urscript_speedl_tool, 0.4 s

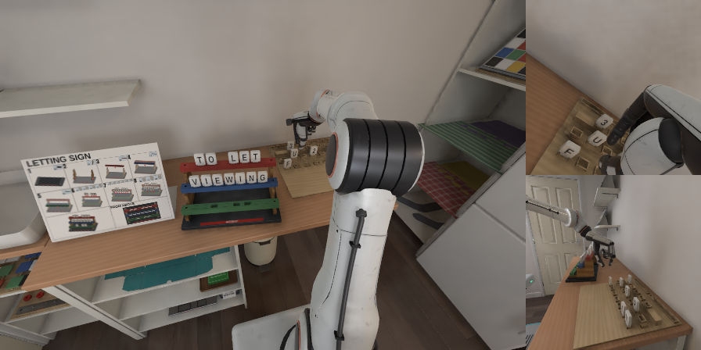R 163 505 781, 4 99 12, -18 -11 98, 7, tips 21 46 177, 22 87 179, 9 62 106, -14 57 94, -30 56 84. Base. Camera 677, 0 66 75, 100 0 0

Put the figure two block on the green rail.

speedl(in_tool([-0.167, 0.123, 0.091, -0.07, 0.11, -0.10]), a=5)
rq_move(242)
set_thumb([0.000, 0.000, 0.000])
set_index([0.000, 0.000, 0.000])
set_middle([0.000, 0.000, 0.000])
set_ring([0.000, 0.000, 0.000])
set_little([0.000, 0.000, 0.000])
set_base([0.000, 0.000, 0.000])
